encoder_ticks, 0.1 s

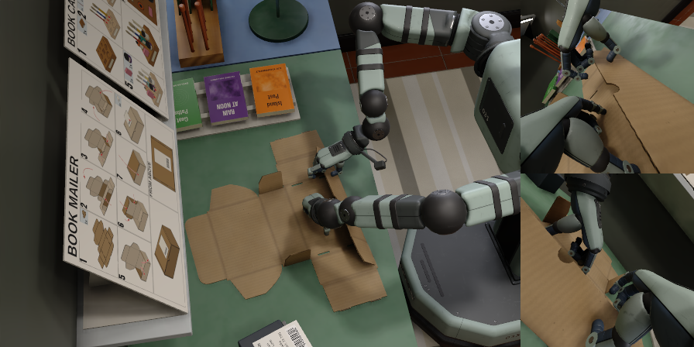R joints 94 31 70 117 55 59 -19, 521 -86 43, 31 4 -95, 95 7 31, 28, tips 12 12 90, 13 68 91, 5 37 63, -9 33 55. L joints 103 12 42 73 8 -27 -86, 559 11 11, 1 0 -100, -19 98 0, 58, tips 13 8 102, 14 -87 104, 5 -36 63, -8 -34 56. Torso joints 633. Base. Camera 802 930 1653, -6 -55 -83, -97 21 -7
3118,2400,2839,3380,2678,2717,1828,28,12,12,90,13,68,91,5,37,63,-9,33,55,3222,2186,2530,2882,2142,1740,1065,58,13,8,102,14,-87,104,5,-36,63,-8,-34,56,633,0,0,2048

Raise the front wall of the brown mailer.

3144,2461,2797,3415,2543,2695,1692,28,11,12,90,13,68,91,5,37,63,-9,33,56,3209,2174,2521,2873,2150,1734,1061,43,16,6,103,17,-74,107,5,-36,63,-8,-34,56,632,0,0,2048
